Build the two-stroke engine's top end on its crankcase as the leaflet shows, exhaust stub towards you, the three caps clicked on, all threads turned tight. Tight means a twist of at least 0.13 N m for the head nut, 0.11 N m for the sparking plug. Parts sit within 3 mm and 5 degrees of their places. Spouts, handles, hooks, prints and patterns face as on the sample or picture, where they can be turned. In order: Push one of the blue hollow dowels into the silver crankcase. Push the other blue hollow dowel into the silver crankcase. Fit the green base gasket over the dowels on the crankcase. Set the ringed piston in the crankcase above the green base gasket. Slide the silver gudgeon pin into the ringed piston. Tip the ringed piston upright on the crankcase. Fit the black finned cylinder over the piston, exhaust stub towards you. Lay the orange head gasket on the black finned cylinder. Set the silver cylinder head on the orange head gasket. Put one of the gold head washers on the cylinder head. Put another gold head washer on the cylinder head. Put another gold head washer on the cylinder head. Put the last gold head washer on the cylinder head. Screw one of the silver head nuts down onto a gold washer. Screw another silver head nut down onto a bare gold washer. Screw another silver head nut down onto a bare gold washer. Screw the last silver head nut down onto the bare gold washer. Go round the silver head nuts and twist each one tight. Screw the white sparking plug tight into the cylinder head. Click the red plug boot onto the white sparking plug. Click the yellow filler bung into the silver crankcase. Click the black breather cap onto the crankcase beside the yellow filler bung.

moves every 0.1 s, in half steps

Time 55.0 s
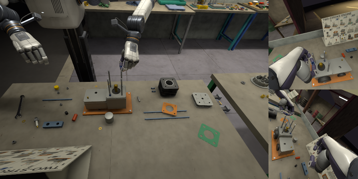C546 R409584363520597484574474437010t518530606i518565608m506544574r490540566l478539559e298552389 L489597376460591490475500597001t517466606i519444608m506455563r490458557l478458551e526533482

R502502498
hold
hold
hold
L502504500495500495500
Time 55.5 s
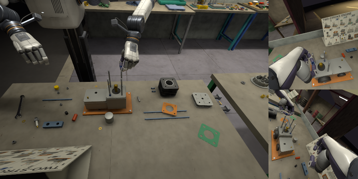C546 R409584363520597484574474437010t518530606i518565608m506544574r490540566l478539559e298552389 L489597376460591490475500597001t517466606i519444608m506455563r490458557l478458551e526533482

L502508502491500492500
L500512502493500495500
L498512500
L500514500
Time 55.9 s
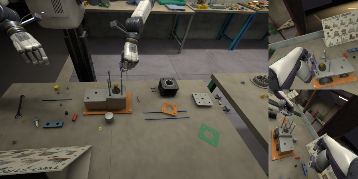C546 R409584363520597484574474437010t518530606i518565608m506544574r490540566l478539559e298552389 L489599376463592485475505597001t517466606i519444608m506455563r490458557l478458551e526533483

L500512500
L500508500
hold
hold
